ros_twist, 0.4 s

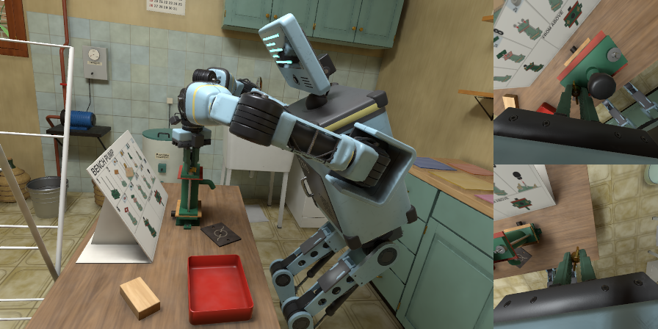R 492 -243 261, 0 0 -100, 0 -100 0, 16. L 523 31 213, -1 -1 -100, -86 -51 1, 16. Base. Camera 512 928 537, -18 -93 -32, -98 15 11

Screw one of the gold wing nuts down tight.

right_twist: {linear: {x: 0.000, y: 0.000, z: 0.000}, angular: {x: 0.00, y: 0.00, z: 0.00}}
right_gripper: {position: 0.000}
left_twist: {linear: {x: 0.000, y: 0.001, z: 0.014}, angular: {x: 0.00, y: 0.00, z: -0.01}}
left_gripper: {position: 0.031}
cmd_vel: {linear: {x: 0.000, y: 0.000}, angular: {z: 0.000}}
